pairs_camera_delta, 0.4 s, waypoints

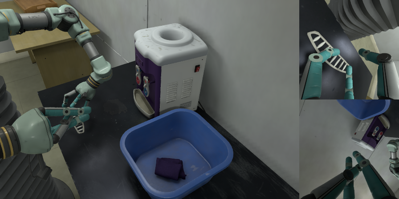R -156 41 550, 71 -24 67, -68 -48 55, 26, tips 0 34 130, 13 12 155, -10 5 154. L -372 40 1104, -67 73 14, -56 -38 -74, 55, tips 0 36 147, 31 -18 147, -31 -18 146. Camera 833, 0 -76 -66

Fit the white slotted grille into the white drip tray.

R: position x=+0 y=+0 z=+0 rotation rx=+0.1 ry=+0.0 rz=+0.0 grip=+1 index index_x=+0 index_y=+0 index_z=+0 middle middle_x=-5 middle_y=+3 middle_z=+1 | L: position x=+0 y=+14 z=+12 rotation rx=-0.3 ry=-4.8 rz=-2.9 grip=+1 thumb thumb_x=+0 thumb_y=+0 thumb_z=+0 index index_x=+0 index_y=+0 index_z=+0 middle middle_x=-1 middle_y=+0 middle_z=+0
